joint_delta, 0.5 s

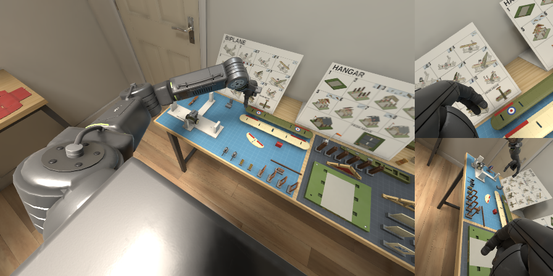R joints 80 115 -86 113 126 -68 -70, 300 -448 1043, 0 0 -100, 50 86 0, 28, tips 12 12 105, 13 67 105, 5 37 62, -9 34 55, -18 33 50. L joints 59 40 -60 96 43 -66 53, 616 146 995, 7 -18 -98, -100 2 -7, 64, tips 13 -1 105, 20 -77 105, 5 -78 105, -8 -34 56, -18 -33 50. Torso joints 772. Base. Head 32 56. Camera 112 37 1430, 47 30 -83, 54 -84 0

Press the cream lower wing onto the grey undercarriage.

R500501500501501500500501t500500500i500500500m500500500r500500500l500500500 L533248406228384503517500t500500500i500500500m500500500r500499499l500500500 B500500500
